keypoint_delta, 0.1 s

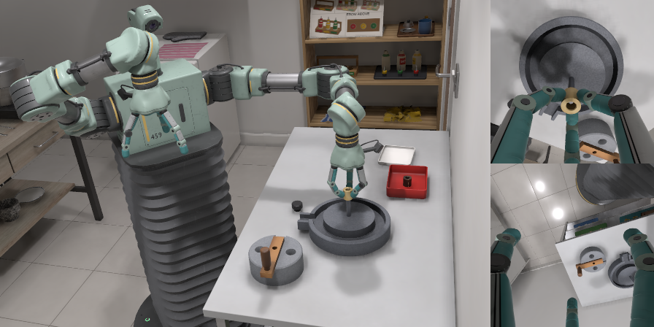R -276 559 1168, 0 100 0, 91 0 42, 142, tips 0 -82 147, 71 41 147, -71 41 147. L 193 812 1263, 0 100 0, 70 0 -71, 19, tips 0 16 146, 16 -9 146, -16 -10 146. Base. Camera 953, -6 48 88, 99 11 0

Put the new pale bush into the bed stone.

R500500500500500500500500500 L500529501490500510511500488t500486492i481511489m519509489 B500500500
